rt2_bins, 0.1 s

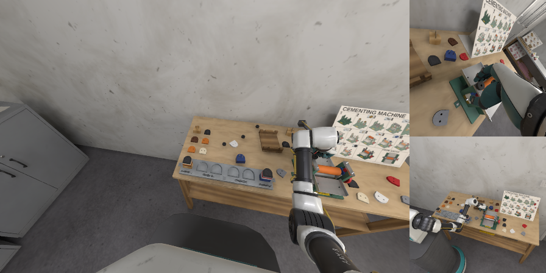R 539 -429 159, 0 0 -100, 53 -85 0, 40, tips 15 21 124, 24 72 125, 9 80 127, -10 40 66, -21 39 60. Base. Camera 73 11 727, 65 13 -75, 19 -98 0

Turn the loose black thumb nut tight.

0 122 126 129 128 128 128 180 128 128 128 128 128 128 127 127 127 128 128 128 128 128 128 128 128 128
